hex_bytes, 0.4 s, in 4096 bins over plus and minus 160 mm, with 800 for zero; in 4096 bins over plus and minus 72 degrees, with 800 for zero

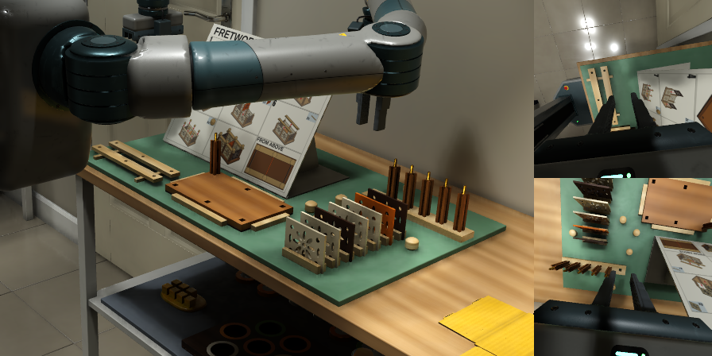R 231 558 1669, -1 100 0, -67 0 74, 34. L -226 581 1901, 0 100 0, 74 0 67, 38. Camera 747, 2 38 92, 100 -5 0

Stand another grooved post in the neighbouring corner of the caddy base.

7226A29E7800800800BBB800800800800800800B42
